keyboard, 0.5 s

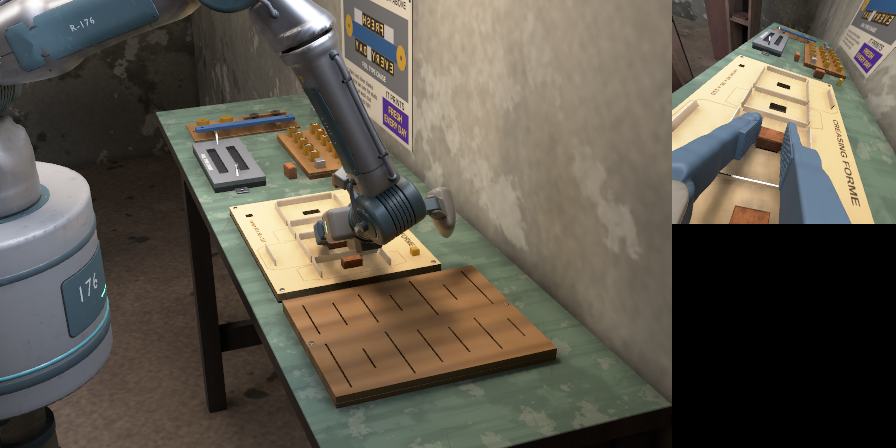R -8 627 1332, -25 50 83, 95 -1 30, 29. Base. Camera 651, -1 42 91, 100 3 0

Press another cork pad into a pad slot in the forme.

> a1 f3 x29
